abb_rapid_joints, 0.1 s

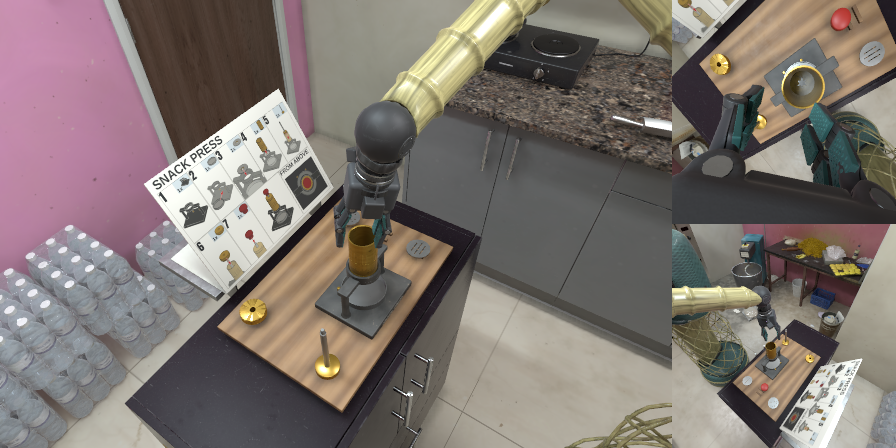R joints 127 42 49 111 100 65 133, 735 -203 283, 19 -4 -98, -94 -29 -17, 57. Torso joints 754. Camera 612 356 901, 20 -66 -72, -97 -23 -5
MoveAbsJ [127.5,41.8,49.4,111.3,100.5,65.1,133.2], vmax, fine, tool0;
g_MoveTo 57.5;
Set_torso [754.5];

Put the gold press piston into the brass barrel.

MoveAbsJ [127.7,41.7,50.2,115.2,92.6,61.7,123.3], vmax, fine, tool0;
g_MoveTo 52.0;
